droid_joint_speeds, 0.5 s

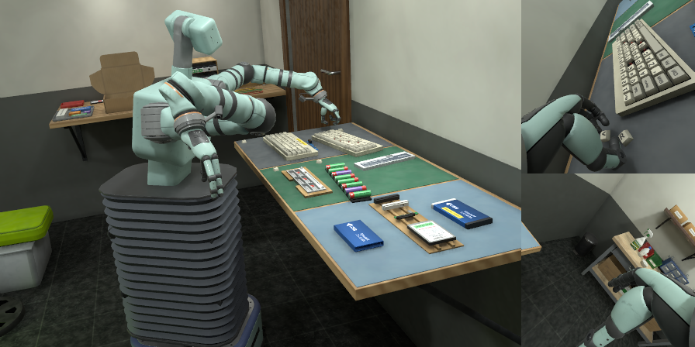R joints 103 24 82 111 -30 -114 -17, 380 -590 1053, 0 0 -100, 60 -80 0, 81, tips 13 -10 103, 18 89 104, 3 90 105. L joints 5 96 -7 80 138 -53 -30, 475 571 854, 0 0 -100, -93 36 0, 12, tips 15 -22 91, 14 -57 92, 6 -37 63. Torso joints 170. Base. Camera 744 -1460 1413, -27 90 -35, 96 25 -9

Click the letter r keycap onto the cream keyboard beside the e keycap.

[0.00, 0.00, 0.00, 0.00, 0.00, 0.00, 0.00, 0.00, 0.000, 0.000, 0.000, 0.000, 0.000, 0.000, 0.000, 0.000, 0.000, 0.08, -0.13, -0.09, -0.03, -0.13, 0.04, -0.03, 0.92, 0.000, -0.008, 0.000, 0.002, 0.010, 0.000, 0.000, 0.000, 0.000, 0.000, 0.000, 0.000, 0.000]
